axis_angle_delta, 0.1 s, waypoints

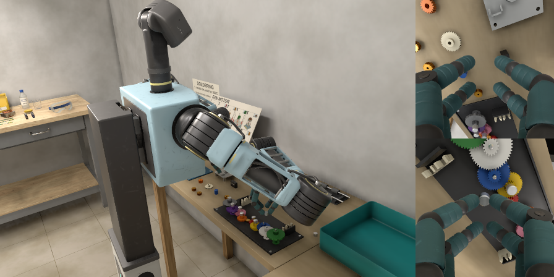R 329 -93 71, 1 0 -100, -90 44 -1, 10, tips 19 -13 130, 19 13 131, -19 10 129, -19 -10 129. L 342 225 92, 0 0 -100, 97 -25 0, 21, tips 19 18 131, 19 -19 131, -19 -19 131, -19 19 131. Base. Camera -249 -930 727, 39 85 -36, 89 -45 -8

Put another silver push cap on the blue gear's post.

right position: -1.5 -0.4 -0.3; rotation: -0.04 0.16 -0.99 3.5; gripper: 0.0; thumb: 0.0 0.3 -0.1; index: 0.0 -0.4 -0.2; middle: 0.0 0.0 0.0; ring: 0.0 0.0 0.0
left position: 0.1 0.0 0.0; rotation: 0.93 0.23 -0.28 0.7; gripper: 2.1; thumb: 0.0 0.1 0.0; index: 0.0 -0.1 0.0; middle: 0.0 0.0 0.0; ring: 0.0 0.1 0.0
base: 0.0 0.0 0.0
